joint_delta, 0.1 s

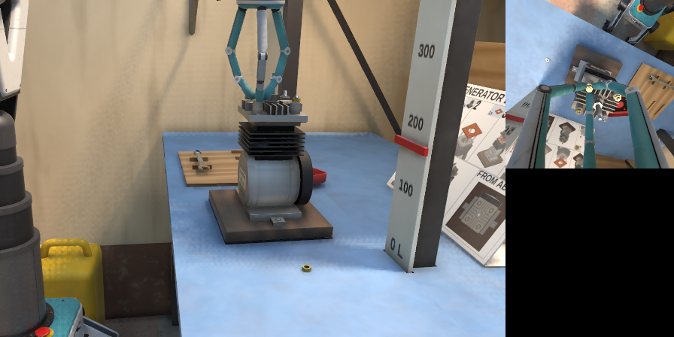R joints 105 54 -91 92 -82 95 131, 556 -235 1013, 4 5 -100, 4 100 5, 13, tips 0 -13 199, 11 6 199, -12 6 199. Torso joints 313. Camera 443 -1052 1121, 13 95 -29, 99 -12 5

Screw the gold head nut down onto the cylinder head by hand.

R499500508499499506173499i500500500m500500500 T499
